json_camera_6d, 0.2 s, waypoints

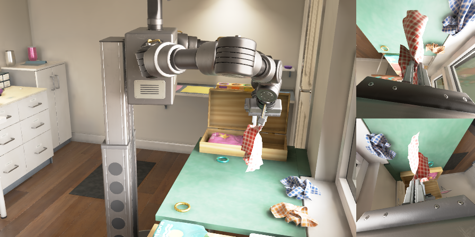R 314 14 1343, 7 56 83, -99 -3 10, 2. L 321 36 1444, -15 95 -28, 92 3 -39, 11. Base. Camera 742, 1 -95 -31
{"right": {"position": [0.314, 0.014, 1.343], "rotation": [-0.087, 0.829, -0.552, -0.994, -0.035, 0.105], "gripper": 0.002}, "left": {"position": [0.321, 0.036, 1.444], "rotation": [0.363, 0.313, 0.878, 0.920, 0.029, -0.391], "gripper": 0.011}, "base": [0.000, 0.000, 0.000]}

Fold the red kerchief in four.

{"right": {"position": [0.314, 0.014, 1.343], "rotation": [-0.087, 0.830, -0.551, -0.994, -0.035, 0.104], "gripper": 0.003}, "left": {"position": [0.321, 0.037, 1.445], "rotation": [0.364, 0.311, 0.878, 0.920, 0.030, -0.391], "gripper": 0.007}, "base": [0.000, 0.000, 0.000]}
